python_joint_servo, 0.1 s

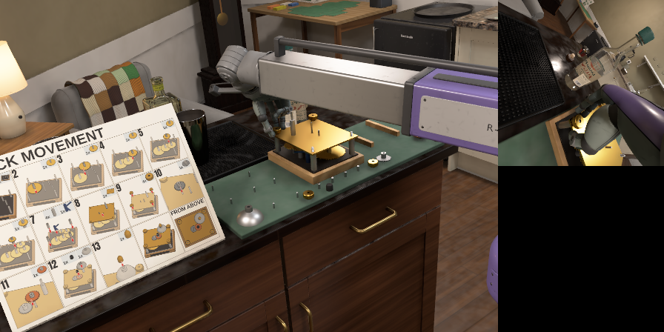R joints -36 93 301 -38 -93 69, 747 374 100, -13 -16 -98, 78 -63 0, 34, tips 15 23 122, 23 72 123, 6 72 123, -8 31 77, -18 31 69. Torso joints 710. Base. Camera -411 626 599, 88 -13 -45, -21 -97 -12
arm.servo_j([-0.635, 1.623, 0.301, -0.671, -1.622, 1.212])
arm.gripper.move(0.034)
arm.move_thumb(0.015, 0.023, 0.122)
arm.move_index(0.023, 0.072, 0.123)
arm.move_middle(0.006, 0.072, 0.123)
arm.move_ring(-0.008, 0.031, 0.077)
arm.move_little(-0.018, 0.031, 0.069)
torso.move(0.710)
base.move(0.000, 0.000, 0.000)

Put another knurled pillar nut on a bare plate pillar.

arm.servo_j([-0.635, 1.630, 0.301, -0.671, -1.628, 1.208])
arm.gripper.move(0.033)
arm.move_ring(-0.009, 0.031, 0.077)
arm.move_little(-0.018, 0.032, 0.070)
